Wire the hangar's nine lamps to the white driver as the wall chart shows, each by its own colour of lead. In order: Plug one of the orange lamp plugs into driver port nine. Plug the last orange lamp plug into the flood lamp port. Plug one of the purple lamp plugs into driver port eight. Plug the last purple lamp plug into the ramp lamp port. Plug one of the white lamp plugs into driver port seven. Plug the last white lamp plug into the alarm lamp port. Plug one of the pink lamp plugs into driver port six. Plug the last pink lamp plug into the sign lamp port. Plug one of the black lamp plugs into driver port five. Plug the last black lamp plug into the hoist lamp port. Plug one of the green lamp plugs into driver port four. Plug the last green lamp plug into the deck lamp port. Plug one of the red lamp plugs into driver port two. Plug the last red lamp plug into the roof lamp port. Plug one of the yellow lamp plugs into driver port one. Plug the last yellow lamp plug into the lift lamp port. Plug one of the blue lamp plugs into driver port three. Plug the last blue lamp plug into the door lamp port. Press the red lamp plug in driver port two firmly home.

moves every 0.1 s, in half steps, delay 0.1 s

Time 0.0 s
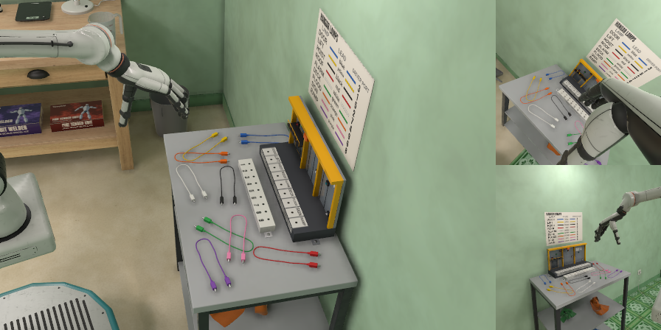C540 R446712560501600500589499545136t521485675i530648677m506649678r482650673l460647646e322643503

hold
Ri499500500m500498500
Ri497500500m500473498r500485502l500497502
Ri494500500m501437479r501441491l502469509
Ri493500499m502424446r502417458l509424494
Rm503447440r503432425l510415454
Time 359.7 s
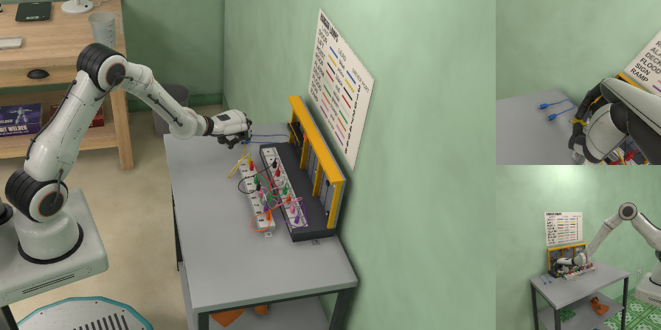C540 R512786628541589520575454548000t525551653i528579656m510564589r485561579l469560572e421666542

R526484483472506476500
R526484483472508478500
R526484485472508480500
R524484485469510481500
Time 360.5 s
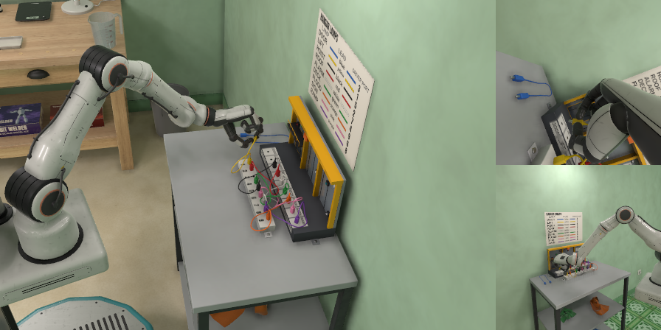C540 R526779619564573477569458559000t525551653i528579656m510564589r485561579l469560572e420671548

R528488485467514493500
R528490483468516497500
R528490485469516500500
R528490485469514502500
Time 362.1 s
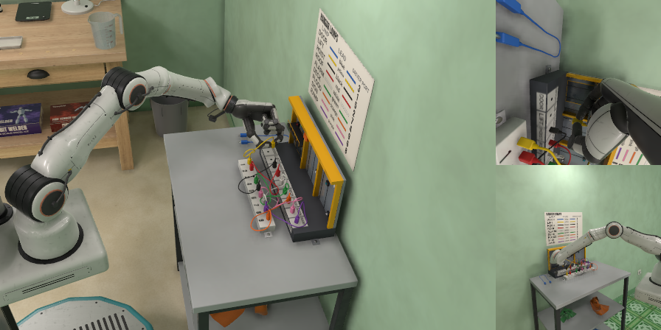C540 R539776608548550428585496553000t526551654i526579656m509565588r485561579l469560572e428693560

hold
R498514498498500502500t501507498i501493497m500499501
R498530498494500501500t501508497i501492496
R498538498492500500500t502509496i502491495
R498532498494500501500t501508497i501492496
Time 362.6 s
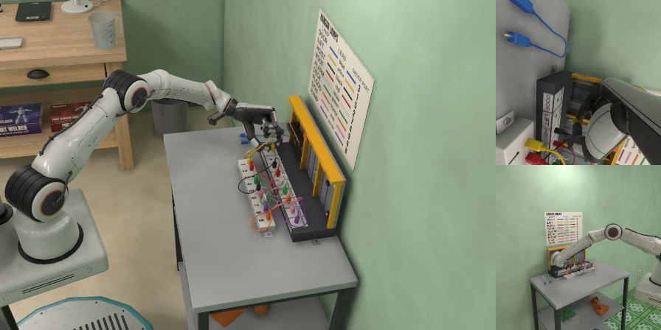C540 R539782608547548426585499553000t526551654i526579656m510564589r485561579l469560572e429697562

R498526498
R498520498
R498514498
R500508498
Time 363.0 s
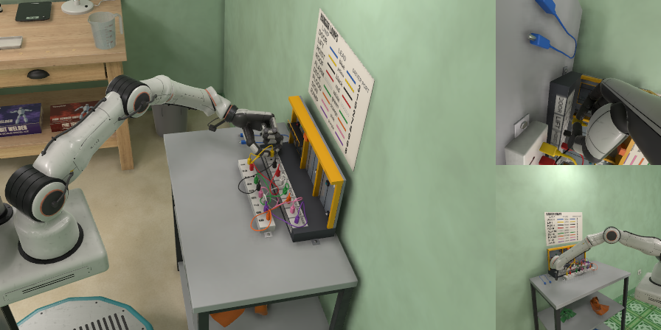C540 R539786608547547425585500553000t526551654i526579656m510564589r485561579l469560572e430700563

R499508496502500498500
R499508496503500497500
R497508495505498495500
R499508496505500495500t502510496i502490495
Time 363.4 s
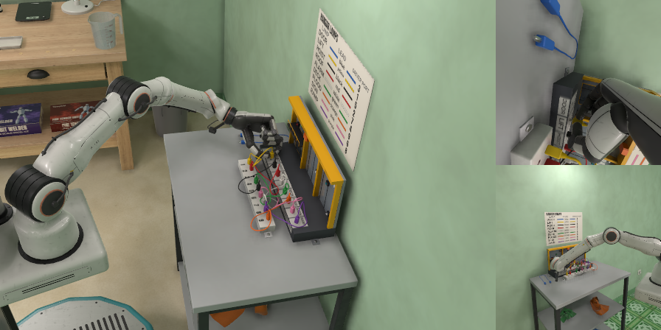C540 R539788608548547426585497553000t525551654i526579656m510564589r485561579l469560572e430701563

R499506496503500497500t502512494i502488493
Rt503514493i503486492
Rt503516492i503484491
Rt504518492i504482490
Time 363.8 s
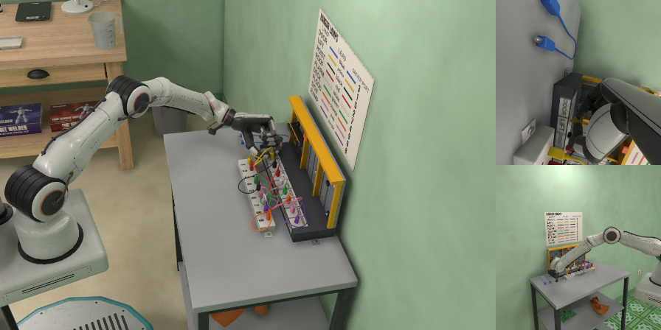C540 R539789608550547427584494553000t525551654i526579656m510564589r485561579l469560572e430701563

Rt504519491i504482489
R499506494508500493500
R498508491513500488500
R497510493510500492500
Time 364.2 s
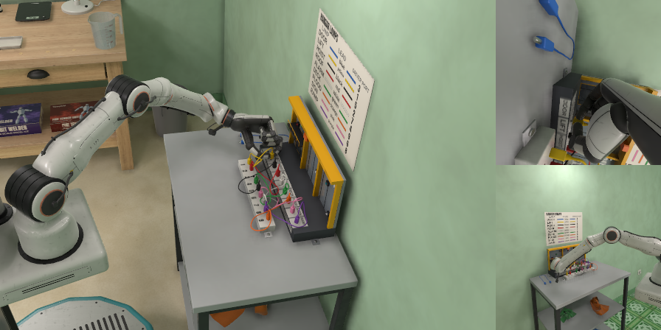C540 R539789608551548429584489553000t524551654i526579656m510564589r485561579l469560572e430700563

R499512494505502495500
R499514494505502497500
R497516493504500499500
R498518491502500498500
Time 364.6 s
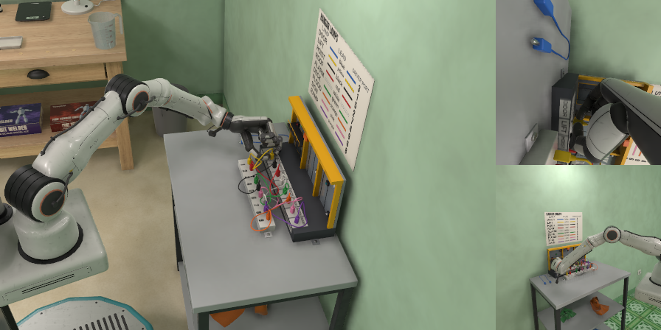C540 R539789608553550432583483552000t523552653i526579656m510564589r485561579l469560572e429699562

R498520491502500498500
hold
hold
R499508494495502503500
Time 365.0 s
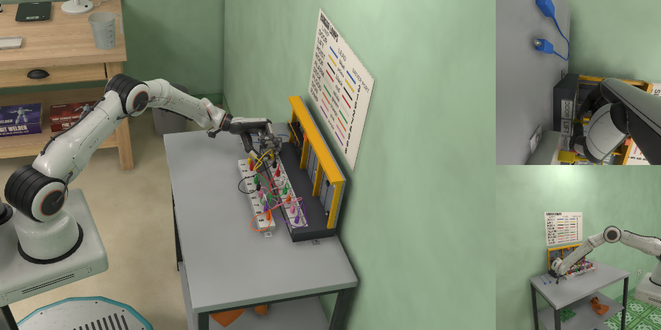C540 R539790608554551433583481552000t523552653i526579656m510564589r485561579l469560572e429699562

R499504496491502506500
R500500498489500506500
R500496498489500506500
hold
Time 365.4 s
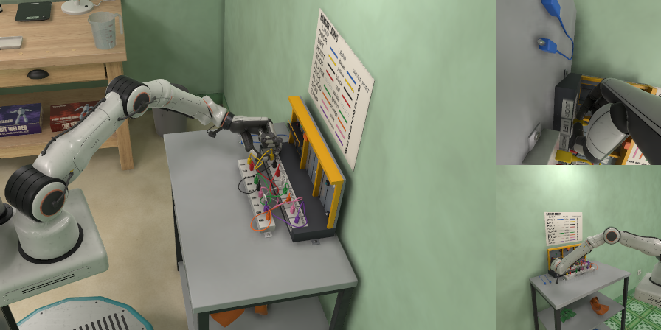C540 R539790608551548428584489553000t524551654i526579656m510564589r485561579l469560572e430702563

hold
hold
Rt502510496i502490495
Rt499500500i500499500
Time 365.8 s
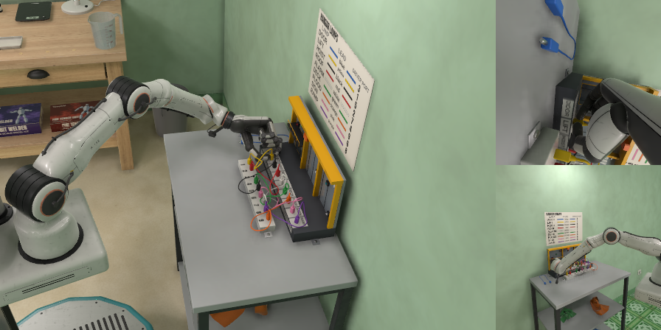C540 R539790608551547428584490553000t525551654i526579656m510564589r485561579l469560572e430702563

Rt500499500i500501500
Rt500498500i500502500
Rt500498500i500502500
Rt500497500i500503500
Rt500493500i499509499m500499506r500498505l501498505
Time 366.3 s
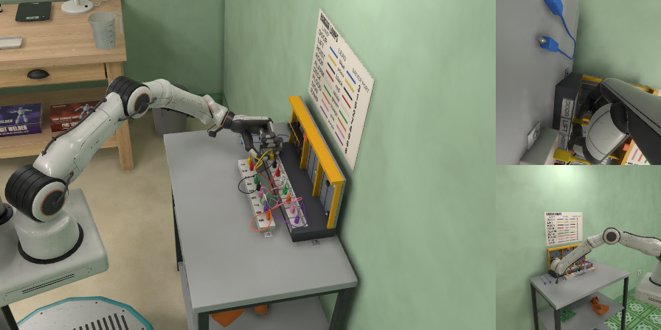C540 R539790608551547428584489553002t525549654i526581657m510564589r485561579l469560572e430702563

Rt500495501i499507500m500498510l500499505
Rt500498501m499498511r501496506l501497508
Rm499500508r500499507l500500505
Rm500500506r500499506l502497505
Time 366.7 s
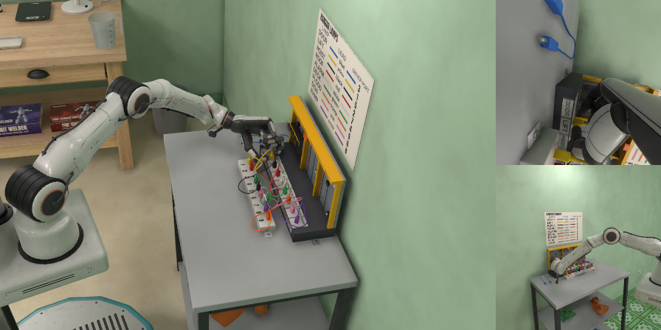C540 R539790608551547428584489553010t524544655i525589657m509561600r486557586l469557579e430702563

Rr500501505l501498504
R500490510r500500503
R499478535r500500503l500500502
R498468557
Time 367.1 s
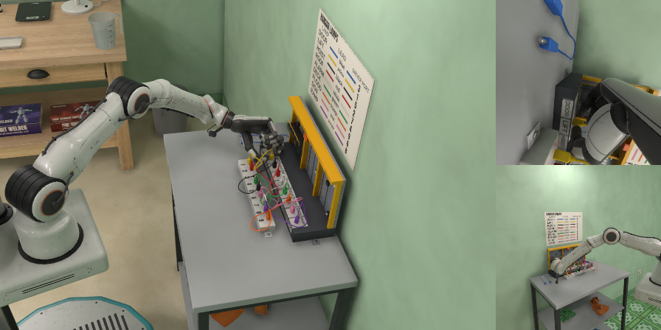C540 R540789610551547428584489553010t524544655i525589657m509561605r486557592l470555584e429704564

R496468569m499501501
R498464565
R500440549
R500412529
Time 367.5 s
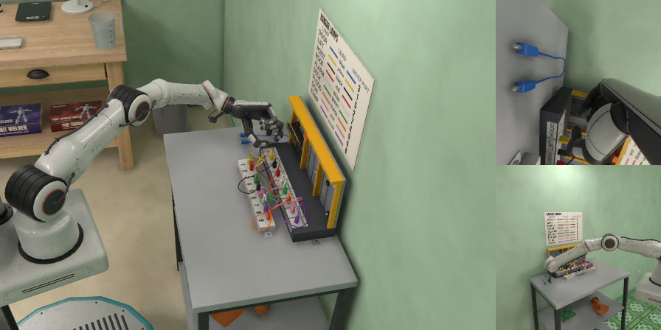C540 R539782624550547428585490552010t524544655i525590657m509562605r486557594l469555585e427714568

R500394510
R500392500
R498396498
R498404498
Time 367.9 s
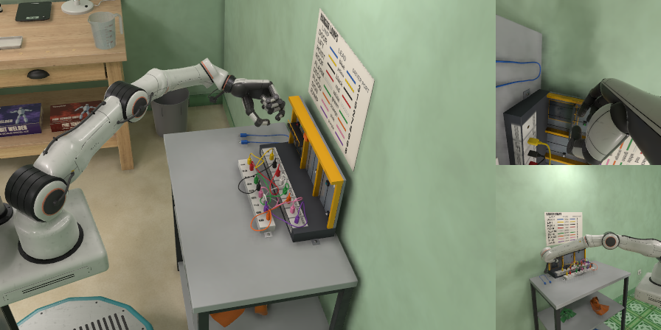C540 R539759627551547428584489553010t524544655i525590657m508562605r486557594l469555585e426704567

R498414498
R499426496
R499438496
R499454496
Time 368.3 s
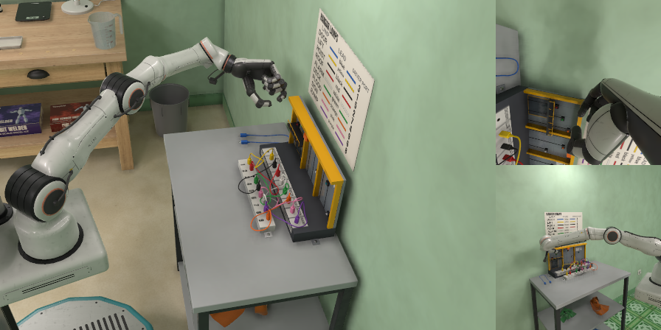C540 R539743627551547428584490553010t524544655i525590657m508562605r486557594l469555585e425700565

R500476498498500500500
hold
hold
hold
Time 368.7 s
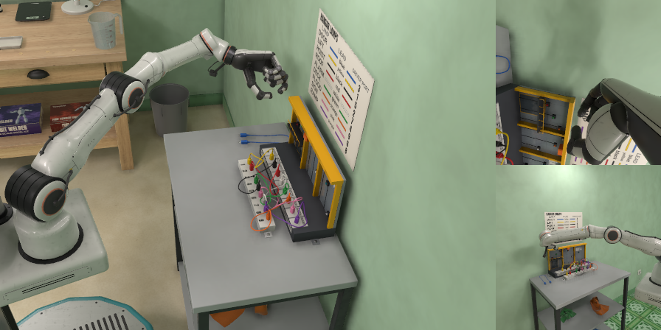C540 R539738627551547428584490553010t524544655i525590657m508562605r486557594l469555585e425699565

hold
hold
R499498496
R499498494
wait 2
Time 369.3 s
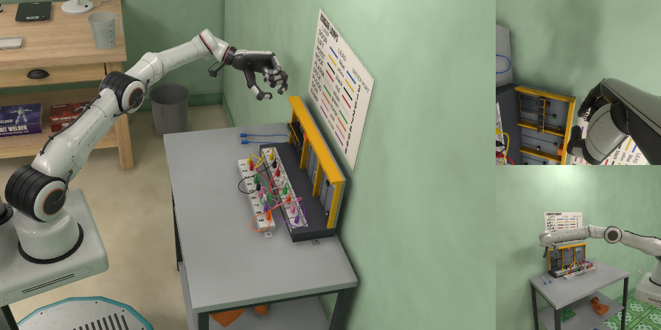C540 R539738627551547428584490553010t524544655i525590657m508562605r486557594l469555585e425699565

hold
B500501500
B502509500
B506521500
B509535500
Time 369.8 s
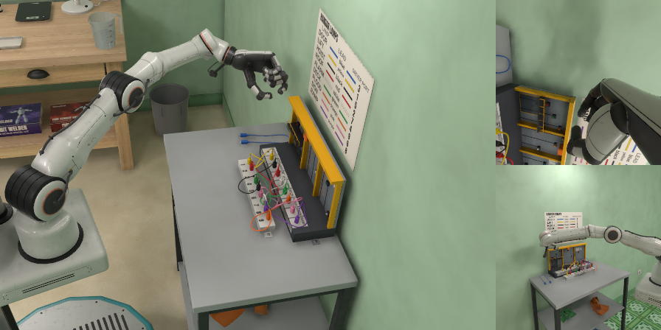C540 R539737629551547428584490553010t524544655i525590657m508562605r486557594l469555585e424699569

B512546500
B514554500
B514557500
B514557499
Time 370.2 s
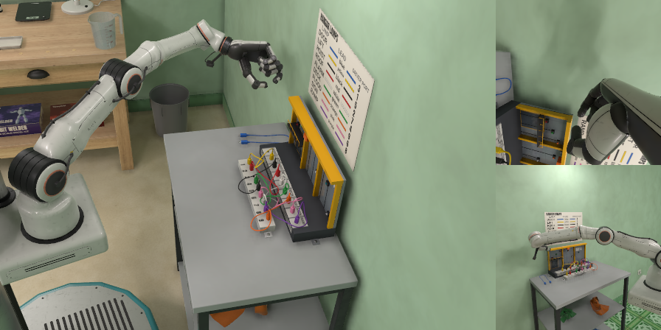C540 R535738647551547428584490553010t524544655i525590657m508562605r486557594l469555585e421699586

B513552499
R499496494 B511544500
B509533500
B505519500
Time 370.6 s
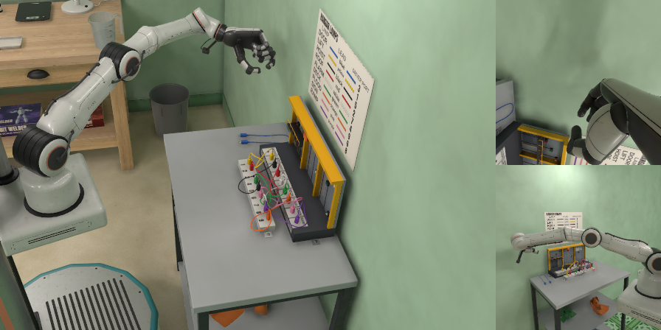C540 R529738672551547428584490553010t524544655i525590657m508562605r486557594l469555585e415698611

hold
hold
hold
hold
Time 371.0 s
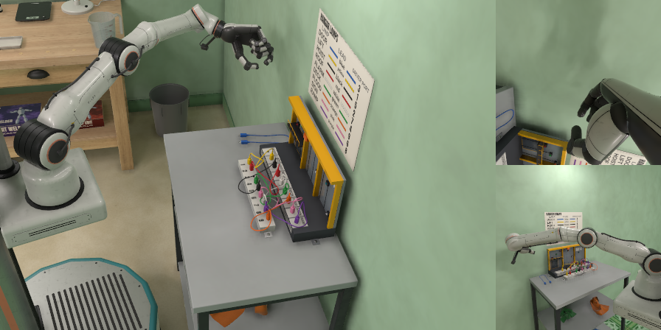C540 R529737674551547428584490553010t524544655i525590657m508562605r486557594l469555585e415698613

hold
hold
hold
R497504493500500490500
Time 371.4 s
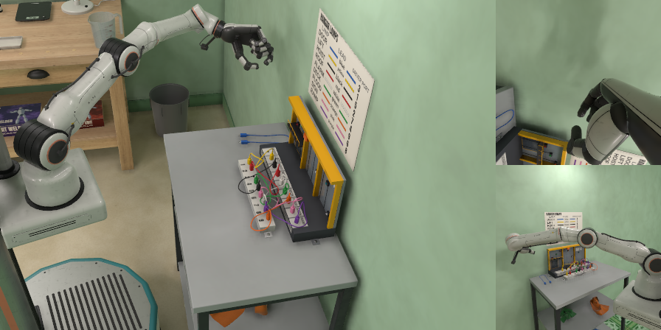C540 R529738675551547428584490553010t524544655i525590657m508562605r486557594l469555585e415699613

R496510491498498481500
R494516489497494475500
R495518487498492469500
R493522484500486469500
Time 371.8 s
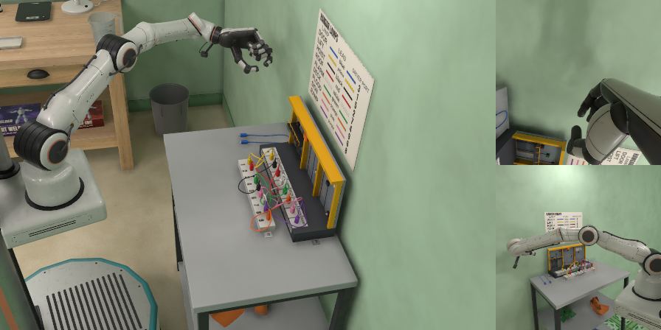C540 R529740673559538429580478555010t524544655i525590657m508562605r486557594l469555585e412693612

R493522484500480469500
R494520482503476474500
R495524483506474479500
R496522481510472484500
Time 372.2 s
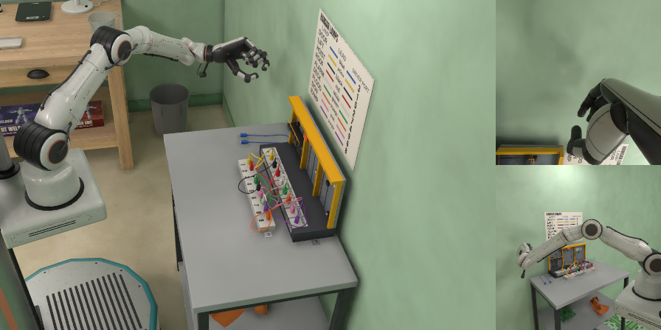C540 R528744672577524441564461566010t524544655i525590657m508562605r486557594l469555585e411684608

R498520481511470488500
R498520481514468493500
R497520483515468495500
R498518481516470499500
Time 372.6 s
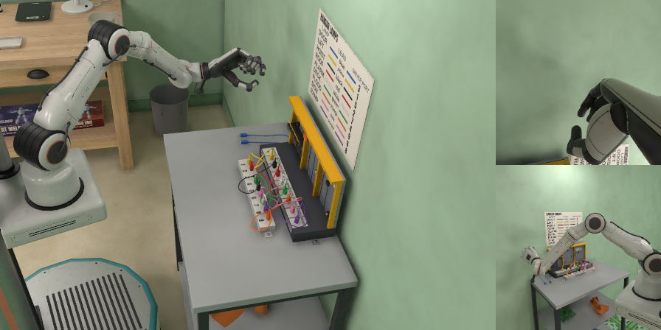C540 R528748670589521460545451574010t524544655i525590657m508562605r486557594l469555585e412679603

R500518482518470504500
R502516482519470506500
R501516484519470508500
R501516484520472510500
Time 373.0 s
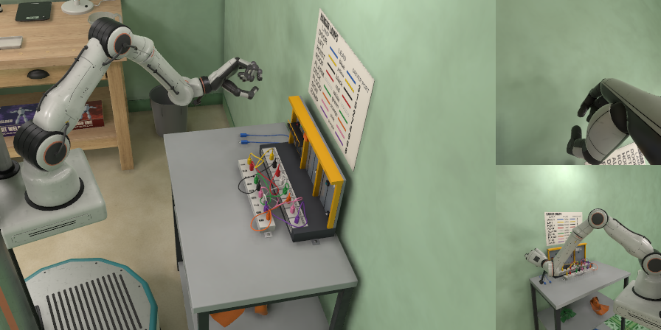C540 R528754669596527489526440576010t524544655i525590657m508562605r486557594l469555585e416673595

R501514484519474514500
R501514484519474516500
R501514484521474517500
R502516482521474519500
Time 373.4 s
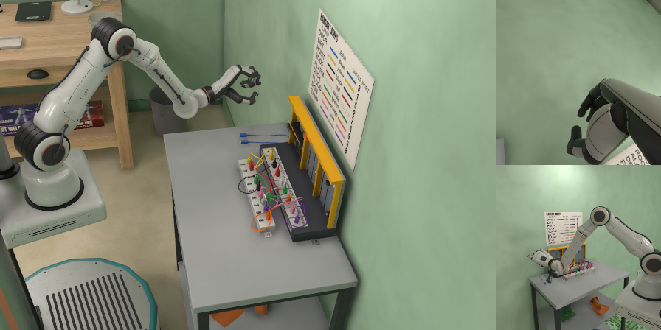C540 R527758667593535510518433572010t524544655i525590657m508562605r486557594l469555585e419672590

R503514484519474518500
R503512484518476520500
R503514484518476522500
R503512486516476522500
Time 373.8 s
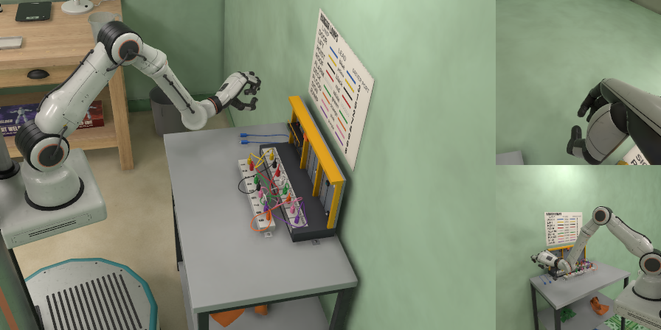C540 R527763666581546535515424564010t524544655i525590657m508562605r486557594l469555585e425672582

R503514486515476524500
R503514486513476525500
R503516484513476527500
R503516486511476527500
